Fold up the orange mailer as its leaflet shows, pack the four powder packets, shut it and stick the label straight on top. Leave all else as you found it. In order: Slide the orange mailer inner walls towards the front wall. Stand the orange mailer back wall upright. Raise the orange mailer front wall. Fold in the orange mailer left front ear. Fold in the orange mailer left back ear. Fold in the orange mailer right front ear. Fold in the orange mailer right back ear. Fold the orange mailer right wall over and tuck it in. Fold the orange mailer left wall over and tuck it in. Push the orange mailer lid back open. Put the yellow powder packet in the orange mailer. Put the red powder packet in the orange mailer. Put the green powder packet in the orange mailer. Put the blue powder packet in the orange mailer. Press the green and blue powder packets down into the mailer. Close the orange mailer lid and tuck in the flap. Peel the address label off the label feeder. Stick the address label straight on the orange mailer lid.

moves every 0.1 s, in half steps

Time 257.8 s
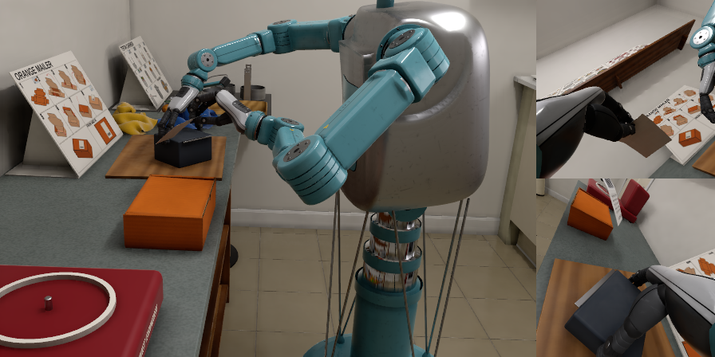C520 R444611641505600495439499421096t515480619i521612621m505610623e512547702 L462581574415543531540590486000t515457624i521447626m504446625e522579483

L498506396500474502500e542488447
L498506396500474500500e544484450
L498504396500472500500e544482452
L498504396500472500500e543478457
L498506396500474500500e541476459
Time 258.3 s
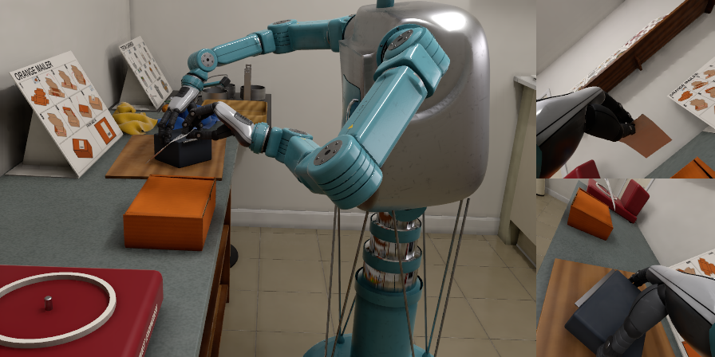C520 R444611641505600495439499421096t515480619i521612621m505610623e512547702 L461582545410543510542590496000t515457624i521447626m504446625e534574469

L498504420500480500500
Rt489529505 L499502462
L497500492
L498500500
hold
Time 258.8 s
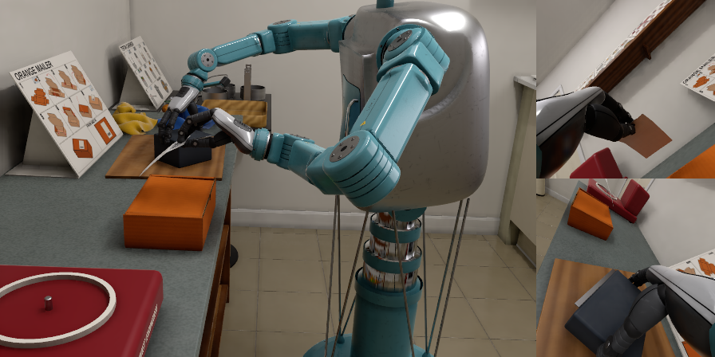C520 R444611641505600495439499421096t515480619i521612621m505610623e512547702 L461583534410543502543590500000t515457624i521447626m504446625e538572465

R502504500502500500500
R502504500502518500500e502488504
R502504500502532498500t492528505m500489501
R500504502502540498500t498527506
R500504502502544500500t507527507i497478506m496487502
